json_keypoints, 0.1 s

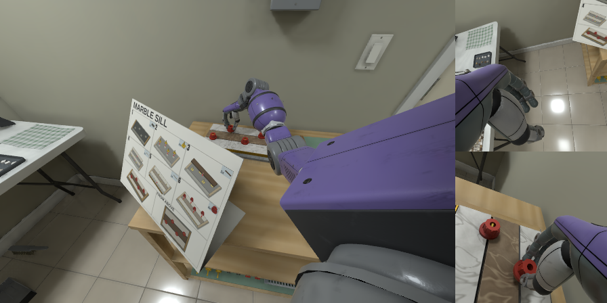R 563 -549 59, 0 -1 -100, 100 7 0, 16, tips 14 30 124, 23 61 126, 6 59 124, -10 43 56. L 558 292 435, -37 20 -91, -79 44 42, 30, tips 15 -24 125, 23 -69 125, 6 -69 125, -10 -40 66. Base. Head -49 41. Camera 155 -63 459, 50 -56 -66, -75 -66 0
{"right": {"points": [563.2, -548.6, 178.7, 545.4, -550.6, 58.7, 580.9, -548.1, 58.6], "thumb": [14.4, 29.7, 123.9], "index": [23.4, 61.5, 125.7], "middle": [5.7, 59.1, 124.4], "ring": [-9.9, 42.8, 55.9]}, "left": {"points": [602.3, 267.5, 543.5, 538.5, 303.0, 445.1, 577.9, 281.0, 424.2], "thumb": [15.2, -24.4, 124.6], "index": [23.4, -69.1, 124.9], "middle": [5.9, -69.2, 125.2], "ring": [-10.1, -40.2, 65.8]}, "base": [0.0, 0.0, 0.000], "head": [-0.847, 0.721]}

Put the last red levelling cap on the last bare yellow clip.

{"right": {"points": [562.9, -548.0, 177.7, 553.1, -544.4, 57.7, 571.8, -552.8, 57.6], "thumb": [17.3, 44.4, 119.9], "index": [22.1, 49.3, 121.6], "middle": [6.2, 53.3, 122.1], "ring": [-9.9, 43.6, 55.1]}, "left": {"points": [601.8, 267.6, 543.7, 538.1, 303.1, 445.3, 577.5, 281.2, 424.4], "thumb": [15.4, -24.1, 124.7], "middle": [5.9, -69.4, 125.8], "ring": [-10.1, -40.2, 65.9]}, "head": [-0.845, 0.721]}
